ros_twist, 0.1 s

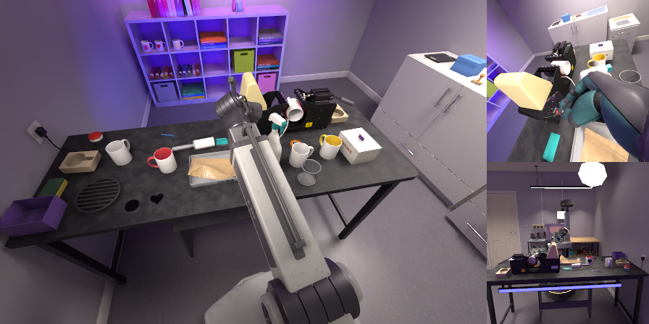R 692 -89 285, 80 2 -60, -14 -97 -21, 0, tips 18 38 122, 23 47 119, 5 37 117, -7 28 63, -17 31 56. Base. Camera 28 146 757, 63 -21 -74, -32 -95 0

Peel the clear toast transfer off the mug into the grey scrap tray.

twist: {linear: {x: -0.058, y: 0.071, z: -0.129}, angular: {x: -0.77, y: 0.72, z: 0.23}}
gripper: {position: 0.000}
thumb: {thumb_x: 0.000, thumb_y: 0.000, thumb_z: 0.000}
index: {index_x: 0.000, index_y: 0.000, index_z: 0.000}
middle: {middle_x: 0.000, middle_y: 0.000, middle_z: 0.000}
ring: {ring_x: 0.000, ring_y: 0.000, ring_z: 0.000}
little: {little_x: 0.000, little_y: 0.000, little_z: 0.000}
cmd_vel: {linear: {x: 0.000, y: 0.000}, angular: {z: 0.00}}
